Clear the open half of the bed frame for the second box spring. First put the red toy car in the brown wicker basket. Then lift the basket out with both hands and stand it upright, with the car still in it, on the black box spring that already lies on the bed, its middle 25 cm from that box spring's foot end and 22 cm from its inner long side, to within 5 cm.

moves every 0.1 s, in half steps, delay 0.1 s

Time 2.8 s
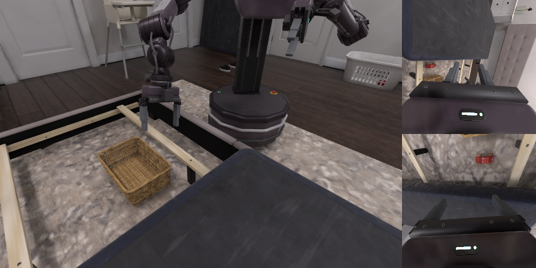C536 R470585385487592464555537575110e478501483 L568524401458549423456415470045e665526483

R495496489511446549500 L503466449466532452500
R494494494514446546500 L503466449466532452500
R495496497516444543500 L503466449468532451500
R495496497519444542500 L503466449468532449500
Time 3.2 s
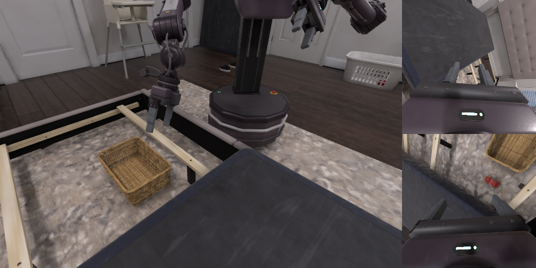C536 R468584383470589465504538592110e482498479 L568517389457545422423436505045e667513474

R497496499521444540500 L504466451468530449500
R499496498521444535500e516476483 L504468453470528451500
R498498501522448529500 L503470457473526454500
R498496501520454525500 L503474461477524459500
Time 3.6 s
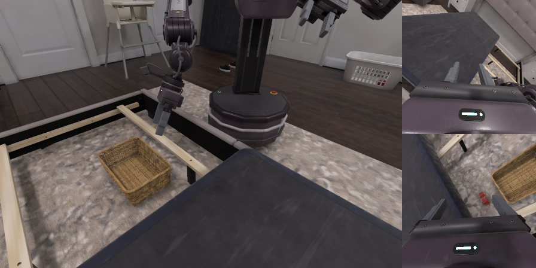C536 R468583383462586465458518589110e484494476 L569510378457544421410472534045e666500467

R499500504517458522500 L504478467481522464500
R501500502516464518500 L504482472482518470500
R501498502513470515500 L502484479483514474500
R503500501509480510500 L502490485490510482500
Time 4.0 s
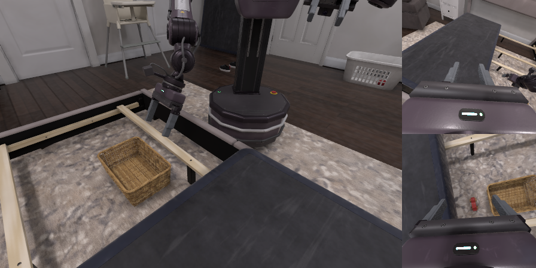C536 R468583383460585465436502577110e485493475 L569506372457544421411496546045e665492464

R501500502503492503500 L503496495496504493500
R503498501500498500500
hold
hold
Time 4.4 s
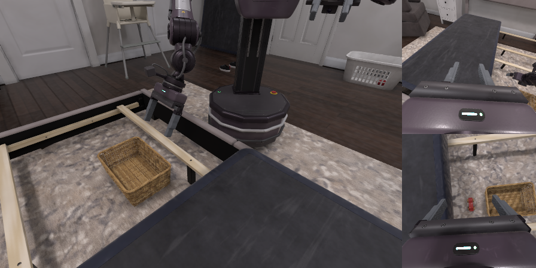C536 R468583383461585465433500574110e485492475 L569505371457544421412500548045e665491464

hold
hold
L503502503
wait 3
R501502502 L503502501
R501506502 L503506501
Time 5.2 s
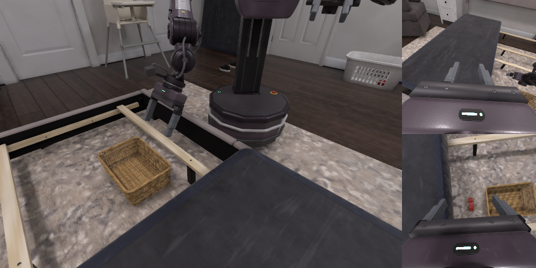C536 R468583383461585465433500575110e485492475 L569506371457544421412500548045e665492464

R503512501e503512497 L503514501e495508497
R503520501e503520497 L501522502e495518497
R501526502e503526497 L501526502e495524497
R501530502e503530497 L501530502e495528497
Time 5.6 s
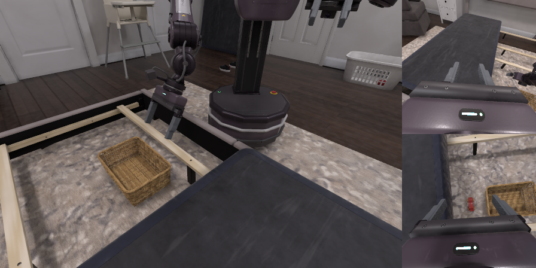C536 R468588383461585465433500575110e485497475 L569510371457544421412500548045e665496464

R503538501e503538497 L503538501e495534497
R501542502e503542497 L503544501e495540497
R501548502e505544496 L503550501e496544499
R501552502e509548495 L501554502e496544499
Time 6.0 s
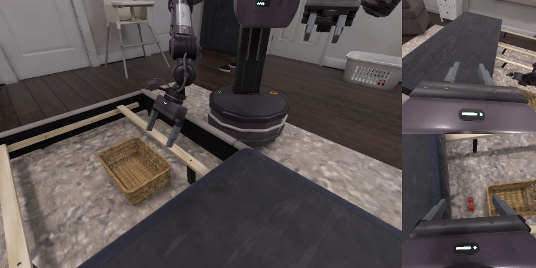C536 R468596383460585465433500575110e485506475 L569518371457544421412500548045e665505464

R503546501e507544496 L501548502e496540499
R503540501e505538496 L503538501e495536497
R501536502e503538497 L503536501e495534497
R501538502e503538497 L503538501e495534497
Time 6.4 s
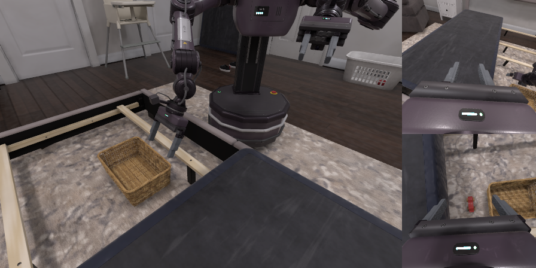C536 R468607383461585465433500574110e486516475 L569529371457544421412500548045e665514464

R499542503e503538497 L501542502e495538497
R500542500e503540497 L501542502e495540497
R502542499e503542497 L501544502e495540497
R503542501e503542497 L503544501e495540497
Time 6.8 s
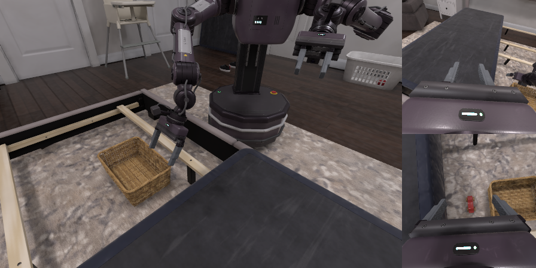C536 R468617383461585465433500574110e486525474 L569539371457544421412500548045e665524464

R501542502e504542499 L503544501e496542499
R499536503e504536499 L503538501e496536499
R501532502e503530497 L501532502e495528497
R501534502e503534497 L501534502e497530497
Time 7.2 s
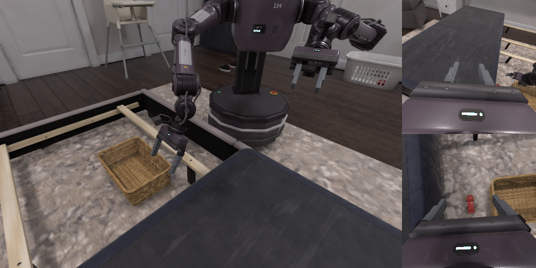C536 R468624383460585465433500575110e486533474 L569547371457544421412500548045e665532464

R500534500e501534497 L503536501e495532497
R500538500e503538497 L503540501e497536497
R503542501e503542497 L501544502e495540497
R501542502e502542499 L501542502e495540497
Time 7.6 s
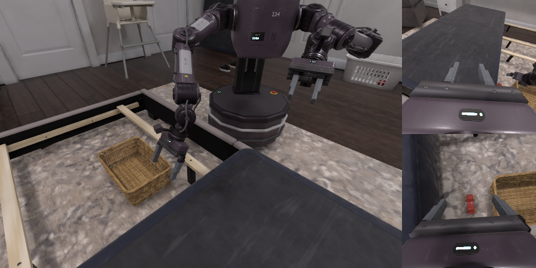C536 R468633383461585465433500575110e486542474 L569555371457544421412500548045e665541464

R500538500e501538497 L501538502e495536497
R500542500e503540497 L503542501e495538497
R503544501e503542497 L502546499e495542497
R501544502e502542499 L502546499e495542497
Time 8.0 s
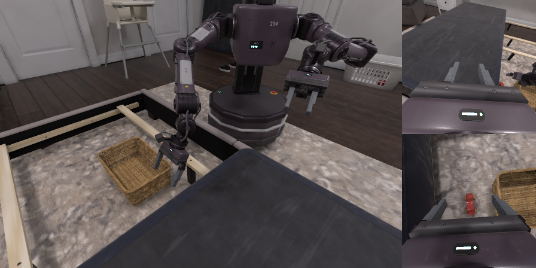C536 R468642383461585465433500575110e486552474 L569565371457544421412500548045e665551464

R500542500e502542499 L501542502e496540499
R500540500e504538499 L501540502e497536499
R501536502e501534497 L501538502e497534497
R501540502e501538497 L503540501e497538497
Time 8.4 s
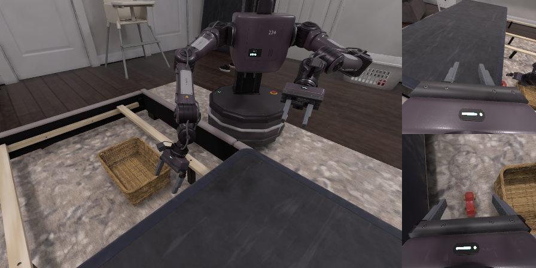C536 R468651383461585465433500574110e486561474 L569574371457544421412500548045e665559464

R500542500e502542499 L501542502e495540497
R500542500e504540499 L500544500e495540497
R500538500e501536497 L501540502e496536499
R501540502e501538497 L503540501e497536499
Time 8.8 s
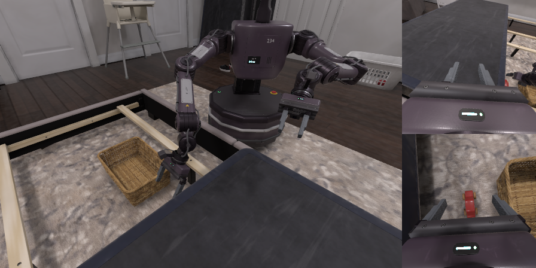C536 R468661383460585465433500575110e486570474 L569583371457544421412500548045e665569464

R501538502e502538499 L503538501e497536497
R500536500e502536499 L500538500e495536497
R500536500e501536497 L500538500e495534497
R501540502e501538497 L501540502e497536497
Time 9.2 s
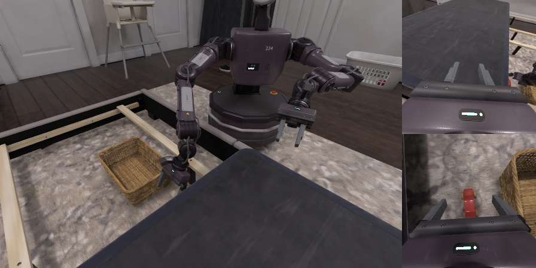C536 R468669383460585465433500575110e486579474 L569591371457544421412500548045e665577464

R500538500e500538500 L503538501e497538499
R500532500e500534500 L503534501e495534497
R500526500e497528499 L501528502e495530497
R500520500e497522499 L500522500e495522497
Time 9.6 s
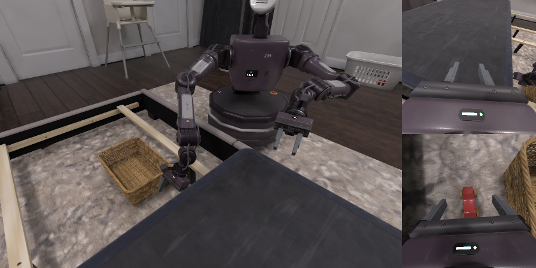C536 R468677383461585465433500575110e485587474 L569599372457544421412500548045e665585464

R500514500e500514500 L500514500e495512497
Le497504499
L501504502
hold
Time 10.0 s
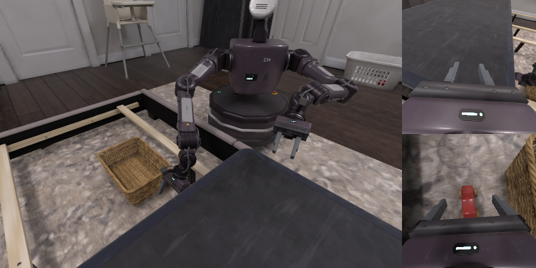C536 R468679383460585465433500575110e485589475 L569601371457544421412500548045e665587464

hold
R502522499501502497500
R503544501503502497500
R503552501503502497500
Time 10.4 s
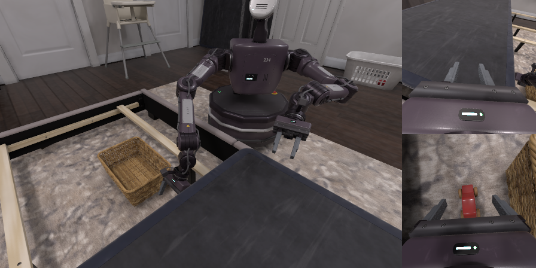C536 R468684383462586466434500575110e488591473 L569602371457544421412500548045e665588464

R500550500503502497500
R502544499503502495500
R501538502503502497500
R500528500
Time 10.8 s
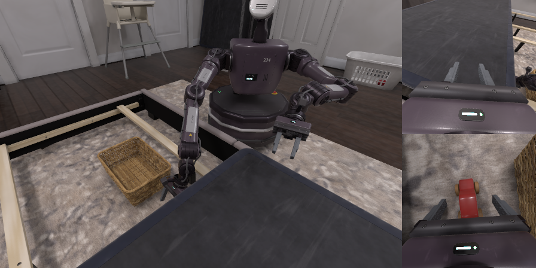C536 R468694383463588469435500576110e499599471 L569602372457544421412500548045e665587464

R502520499501500497500
R500510500
hold
hold
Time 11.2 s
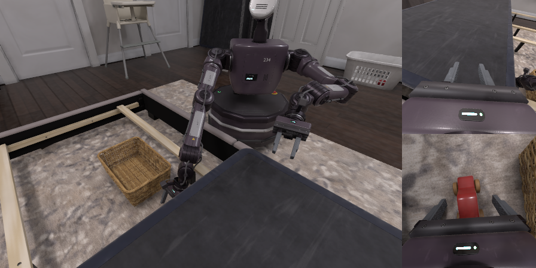C536 R468696383465588470435500576110e507602469 L569602371457544421412500548045e665587464

hold
hold
R501500502500500500460
R501500502500500500460
R500500500499500503460
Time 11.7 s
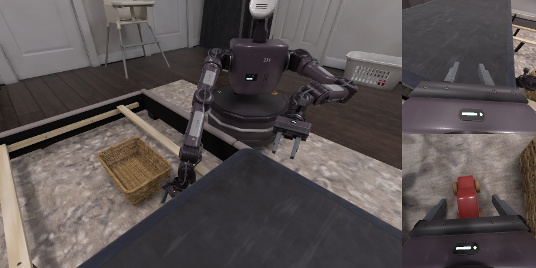C536 R468696383465589470435500576108e505602470 L569602371457544421412500548045e665588464

R500500500498500501460
R500500500500500500460
R500500500500500500460
R502502499500500500460
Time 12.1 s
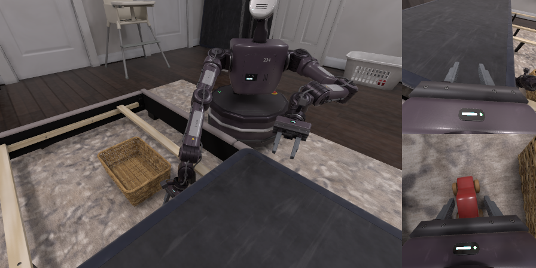C536 R468697383464588469435500576062e504602470 L569602371457544421412500548045e665588464

R498500501500502500460
R502500499500500500460
R498500501500500500460
hold
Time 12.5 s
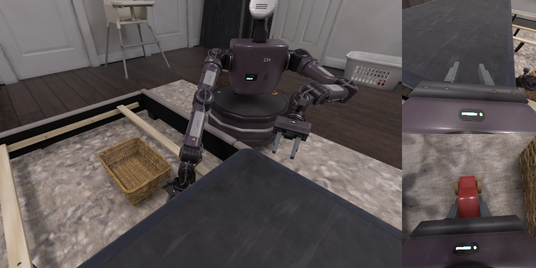C536 R468697383464588470436500577038e507602470 L569602371457544421412500548045e665588464

hold
R500488500
R500468500
R498444501
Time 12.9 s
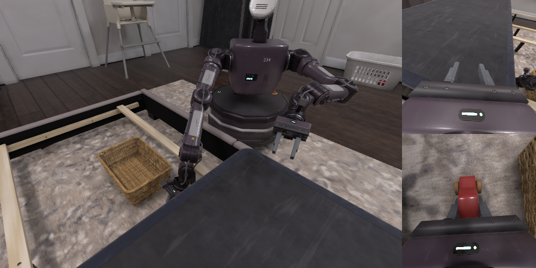C536 R468693383464588470436500577038e500599470 L569602371457544421412500548045e665588464

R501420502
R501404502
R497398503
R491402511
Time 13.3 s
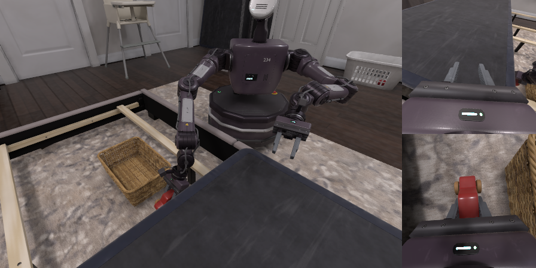C536 R468674383464588469436500576038e485586474 L569602371457544421412500548045e665588464

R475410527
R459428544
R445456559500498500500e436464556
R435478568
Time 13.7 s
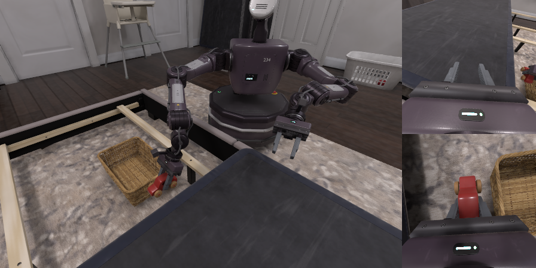C536 R458657394464588469435500576038e471577484 L569602372457544421412500548045e665588464

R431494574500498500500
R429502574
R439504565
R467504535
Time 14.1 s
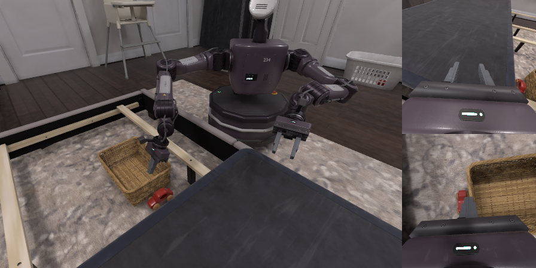C536 R445657408465588469434500575000e459575500 L569602372457544421412500548045e665588464

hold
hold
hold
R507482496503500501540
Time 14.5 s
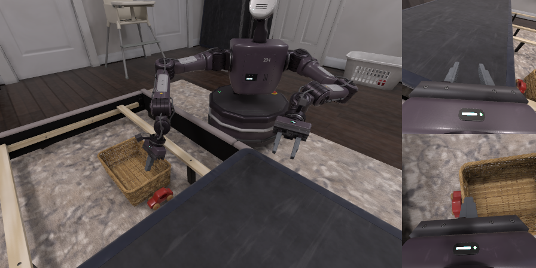C536 R444658409465588469434500575000e459575501 L569602371457544421412500548045e665588464

R515468489508500504540
R529478478516500510540
R541502469524500516540
R549512462526500517540
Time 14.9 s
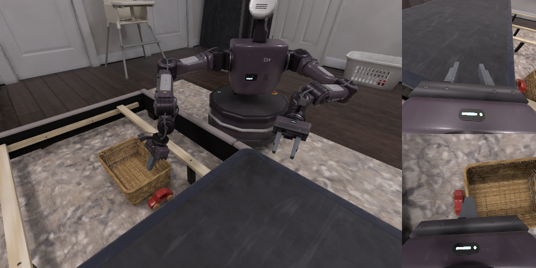C536 R449654405459589479435487575000e466574489 L569602371457544421412500548045e665588464

R549518464528502516540
R547530469526502515540
R540542473521500512540
R522550485511500507540
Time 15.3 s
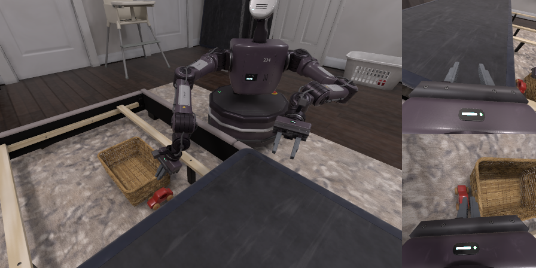C536 R459661397449586496437466570020e491580470 L569602371457544421412500548045e665588464

R508554493503500503540
R500550500501500502527
R502544499
R500534500
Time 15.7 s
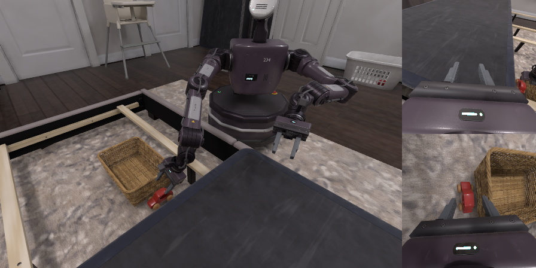C536 R461672396448585498438464570062e501587467 L569602372457544421412500548045e665588464

R500526500
R500514500
hold
hold
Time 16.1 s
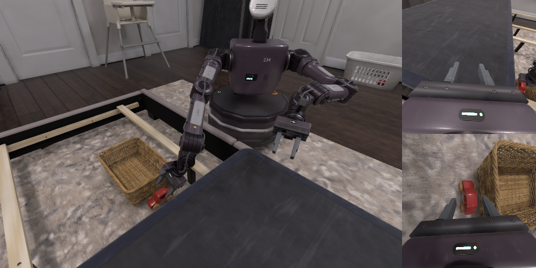C536 R461675396448585498438464570062e504590466 L569602371457544421412500548045e665588464

hold
hold
R495516504
R493530504498502501500e547530496
R494536506e541530498
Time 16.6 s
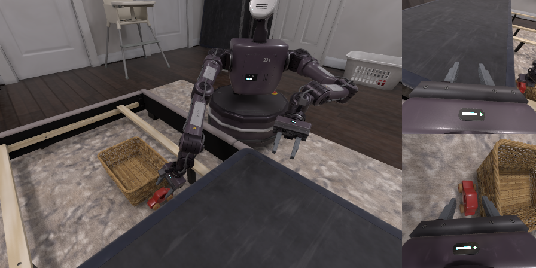C536 R460679397448585498439464570062e508594466 L569602371457544421412500548045e665588464

R492536509500502500500e509518503
R490538514500504500500e487512506
R491538511500504500500e486512509
R492534507500502500500e487512506
